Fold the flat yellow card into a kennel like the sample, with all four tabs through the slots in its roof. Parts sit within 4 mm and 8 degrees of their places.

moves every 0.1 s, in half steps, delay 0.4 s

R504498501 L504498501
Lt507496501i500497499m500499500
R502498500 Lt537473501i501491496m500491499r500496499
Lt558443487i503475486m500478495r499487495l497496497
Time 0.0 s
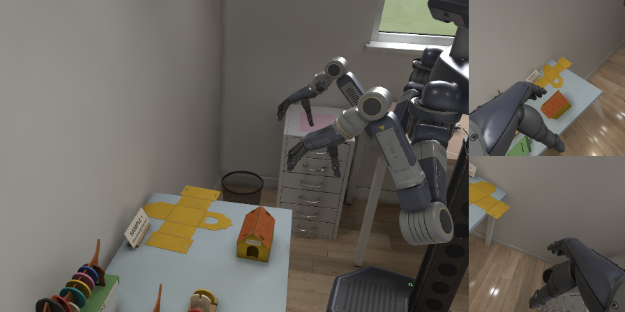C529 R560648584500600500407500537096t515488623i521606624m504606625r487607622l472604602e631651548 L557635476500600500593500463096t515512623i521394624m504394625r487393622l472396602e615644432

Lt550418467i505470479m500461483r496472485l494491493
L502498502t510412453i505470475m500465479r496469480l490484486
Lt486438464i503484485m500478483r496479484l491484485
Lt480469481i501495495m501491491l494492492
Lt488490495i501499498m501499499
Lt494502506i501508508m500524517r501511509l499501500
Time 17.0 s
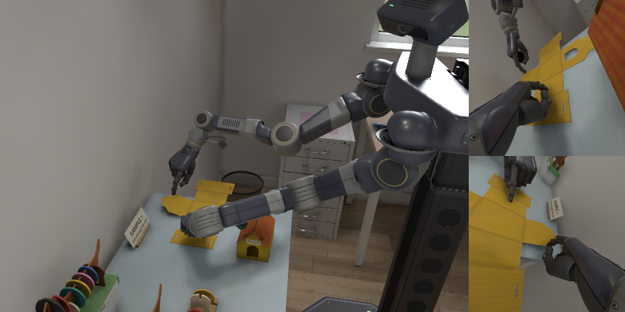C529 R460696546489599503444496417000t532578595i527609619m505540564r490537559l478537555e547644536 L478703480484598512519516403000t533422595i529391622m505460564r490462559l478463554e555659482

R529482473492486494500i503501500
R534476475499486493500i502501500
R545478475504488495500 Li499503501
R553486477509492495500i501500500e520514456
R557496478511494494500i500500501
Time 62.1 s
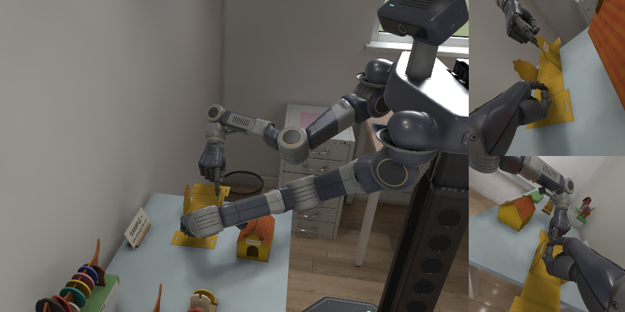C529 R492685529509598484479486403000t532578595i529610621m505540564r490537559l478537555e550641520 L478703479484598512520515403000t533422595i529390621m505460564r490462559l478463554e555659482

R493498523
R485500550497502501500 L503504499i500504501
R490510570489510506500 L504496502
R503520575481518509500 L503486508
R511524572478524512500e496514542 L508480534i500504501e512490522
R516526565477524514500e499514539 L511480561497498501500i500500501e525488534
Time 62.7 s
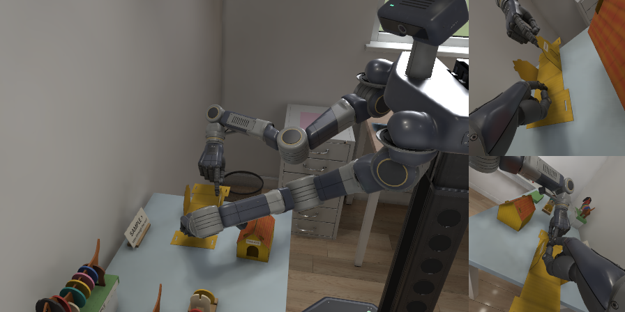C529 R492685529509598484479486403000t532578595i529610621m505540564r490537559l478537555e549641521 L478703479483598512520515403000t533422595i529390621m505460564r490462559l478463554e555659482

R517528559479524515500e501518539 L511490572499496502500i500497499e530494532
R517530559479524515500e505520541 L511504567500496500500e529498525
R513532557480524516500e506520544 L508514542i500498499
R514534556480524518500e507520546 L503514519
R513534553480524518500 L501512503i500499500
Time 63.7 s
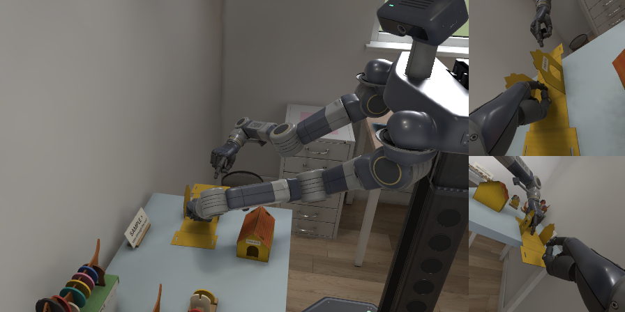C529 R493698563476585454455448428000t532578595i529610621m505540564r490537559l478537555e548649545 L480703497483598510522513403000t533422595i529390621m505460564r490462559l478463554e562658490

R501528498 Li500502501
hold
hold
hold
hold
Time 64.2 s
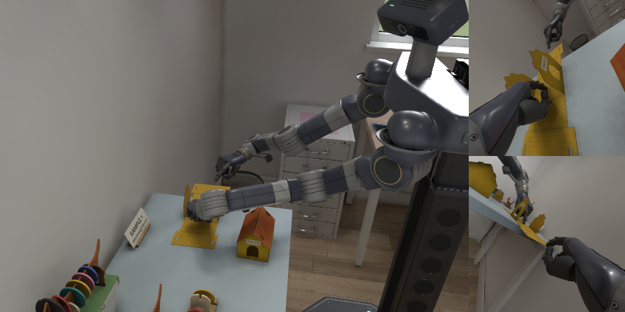C529 R494712573456574449451433444000t532578595i529610621m505540564r490537559l478537555e554656557 L480703497483598511522514404000t533422595i529389621m505460564r490462559l478463554e562658489

hold
R501498498 Li501502501
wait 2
R498512488 Li501502500
R497522477
R497518471
R497504471 Li500502501
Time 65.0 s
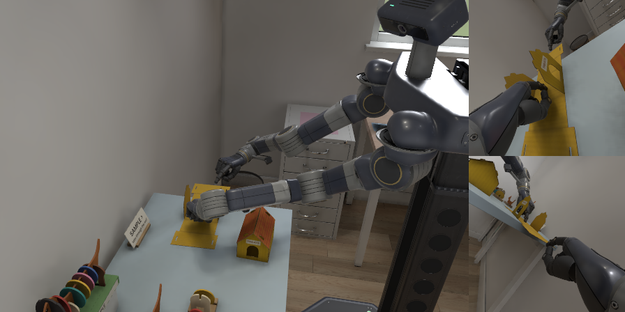C529 R494713573456575450451433444000t532578595i529610621m505540564r490537559l478537555e554656558 L480703497483598511522515404000t533422595i529390621m505460564r490462559l478463554e562658489

R500482478500498500500e490490476 Li500503501
R504464484
R508460482501496498500
R516466472503494497500
R523474466505494498500 Li500503501
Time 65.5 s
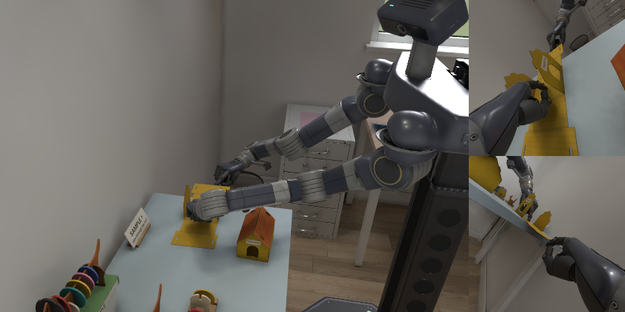C529 R493717568456575450451433444000t532578595i529610621m505540564r490537559l478537555e555658554 L480703497483598511522515404000t533422595i529390621m505460564r490462559l478463554e562658489

R522480462506494496500
R512476462503494497500 Li500504502
R498466462500492500500i501501500
R486460462497492501500e488478478
R477458458494492504500 Li501503501
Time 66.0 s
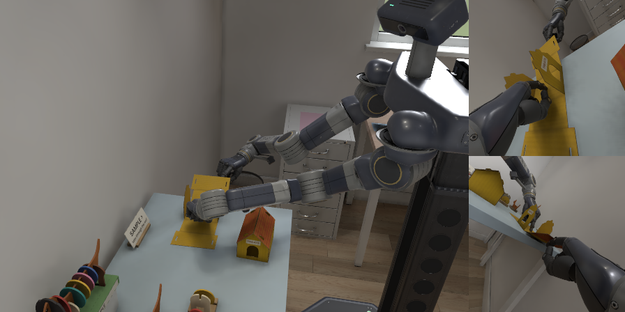C529 R497708561460577450452436440000t532578595i528609621m505540564r490537559l478537555e553655543 L480703497483598511522515404000t533422595i529390621m505460564r490462559l478463554e562658489

R469462455491492505500 Li501503501
R465470453491490505500
R468478452493492506500
R475484455493494506500
R486490470i499500500
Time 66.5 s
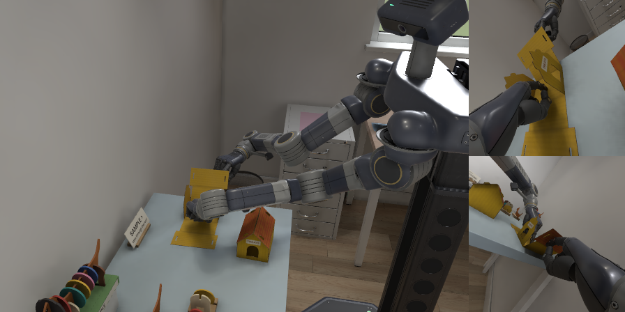C529 R494698550463575446457434438000t532578595i529610621m505540564r490537559l478537555e551651534 L480703497483598511522515404000t533422595i529390621m505460564r490462559l478463554e562658489

hold
hold
hold
hold
Li500503501
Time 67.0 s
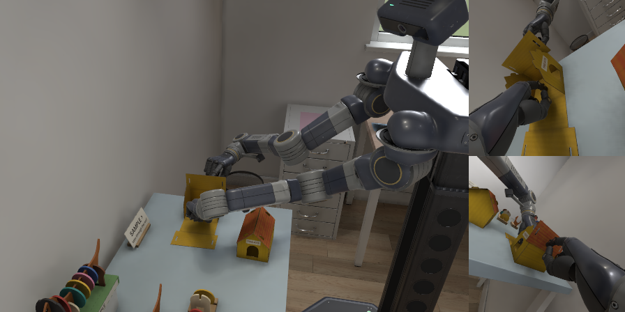C529 R487693539463571440464429439000t532578595i529610621m505540564r490537559l478537555e550648530 L480703497483598511522515404000t533422595i529390621m505460564r490462559l478463554e562658489

R503500499
hold
R503500499
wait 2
R498502488491500505500
R497506477484500508500
R497506477484500508500e499502508
R498504480488500508500i501501499
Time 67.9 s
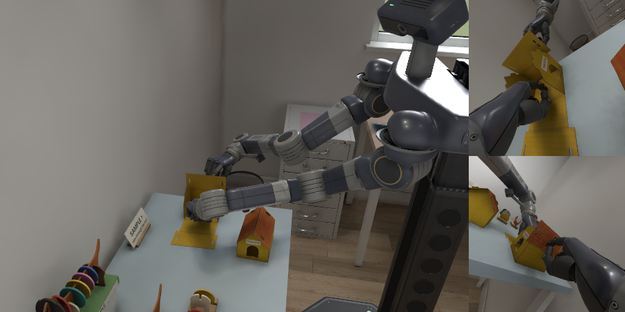C529 R487694539463571440463429439000t532578595i528610622m505540564r490537559l478537555e550648530 L480703497483598511522515404000t533422595i529390621m505460564r490462559l478463554e562658489

R498502484491500507500
R499504487
R501508492i501501500
R500508494i501500500
R502508496
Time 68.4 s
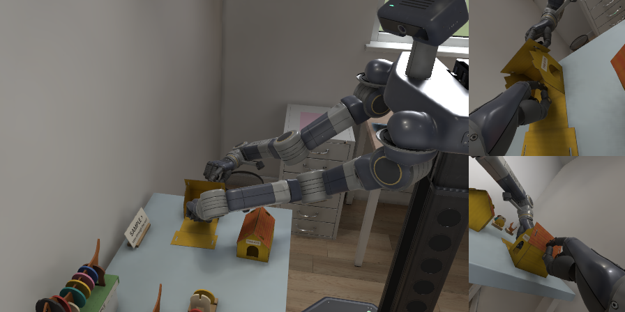C529 R486695535459561432468421448000t532578595i528609622m505540564r490537559l478537555e550649531 L480703497483598511522515404000t533422595i529390621m505460564r490462559l478463554e562658489

R501510498
Ri501498501
Ri501497501
Ri501497502
Ri501496502
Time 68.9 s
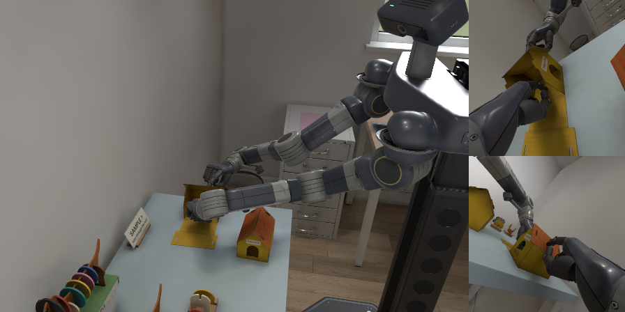C529 R486696533458559431469419450000t532578595i529612620m505540564r490537559l478537555e551650532 L480703497483598511522515404000t533422595i529390621m505460564r490462559l478463554e562658489

Ri500495502 L501502498
Ri500494503 L502496496
Ri500493503 L500486489
Ri500492503 L496472462494500500500i500502501
L494464432490502498500i500499500
Ri500501499 L493470417487504495500i500498499e454486474
Ri500503499 L493478413483506493500i500498499e450484468
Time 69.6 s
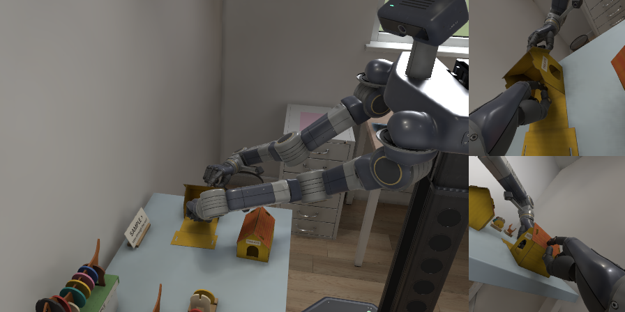C529 R486697533458558430469419450000t532578595i529614620m505540564r490537559l478537555e551651533 L480703497483598511522514404000t533422595i529391622m505460564r490462559l478463554e562658489

L492484414482508492500e452486465
L492488414482508492500e453488461
L492490414480506492500e457490458
L493494419480506492500e463490459
L495506439483504495500
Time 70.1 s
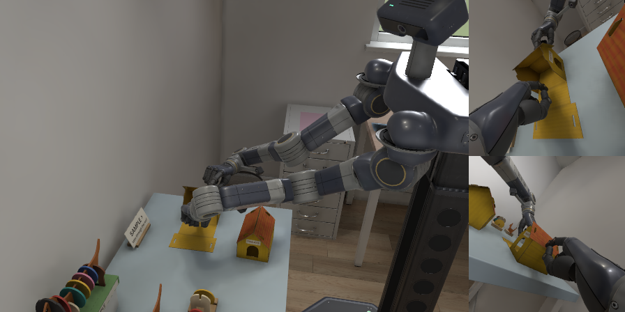C529 R486697533458559431469419450000t532578595i529608622m505540564r490537559l478537555e551651532 L478696479487599501520504402000t533422595i529391622m505460564r490462559l478463554e554656484

L497514460488502497500
L501512481494500500500
hold
hold
hold
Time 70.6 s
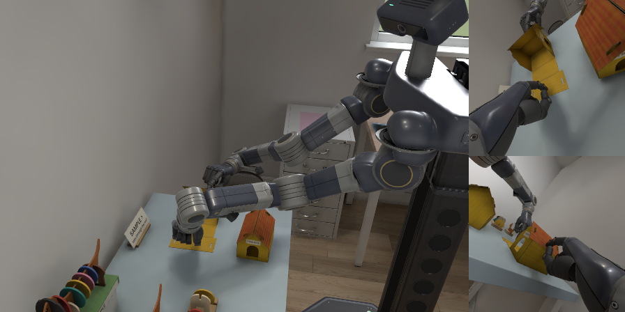C529 R486697533458559431469419450000t532578595i529609622m505540564r490537559l478537555e551651532 L476695457493599484514485402000t533422595i529391621m505460564r490462559l478463554e544654474

R503482488499502502500
R502470479
R503486482500502500500
R503508493
R503518499
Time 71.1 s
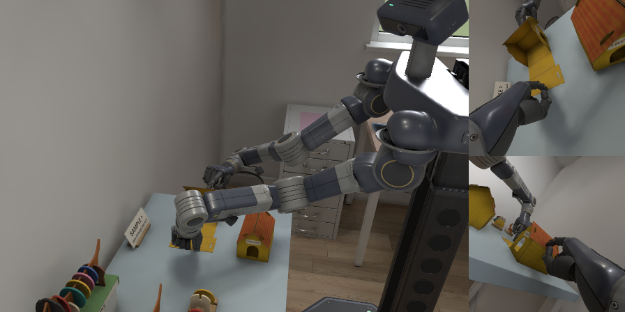C529 R486697533458559431469419450000t532578595i529609622m505540564r490537559l478537555e551651532 L476696454493598482513483402000t533422595i529391621m505460564r490462559l478463554e544654473

R500516500
R501510498i499498500
Ri499496501
hold
hold
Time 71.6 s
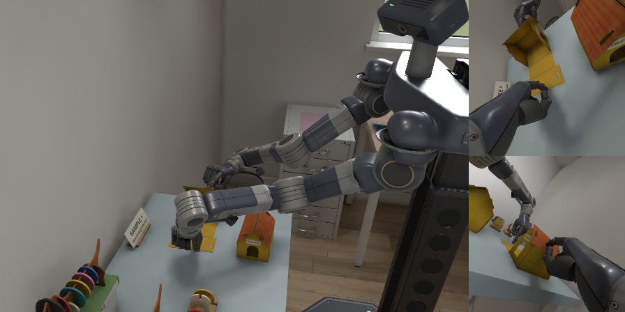C529 R486696530457559431469419450000t532578595i529611621m505540564r490537559l478537555e552650528 L476696454493598482513483402000t533422595i529391621m505460564r490462559l478463554e544654473

hold
hold
R502498501
R502496501
hold
hold
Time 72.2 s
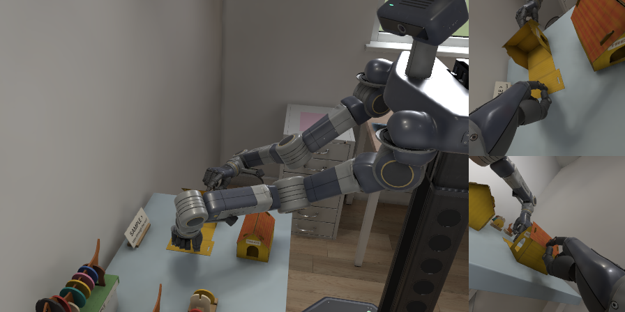C529 R486697529457559431469419450000t532578595i529609621m505540564r490537559l478537555e552651529 L476696454493598482513483402000t533422595i529391621m505460564r490462559l478463554e544654473

hold
L499482493
L494472484500502500500
L486486470500506500500
L482508464500508500500
L487524479
L499530502
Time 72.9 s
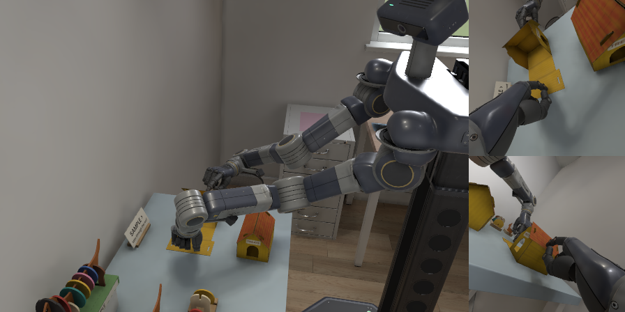C529 R486697530457559431469419450000t532578595i529609621m505540564r490537559l478537555e552651529 L476695454493598482513483402000t533422595i529391621m505460564r490462559l478463554e543654473

L505520515
L506506518
L505500515
L504500510500500500500i500499500
L502502505506500500500
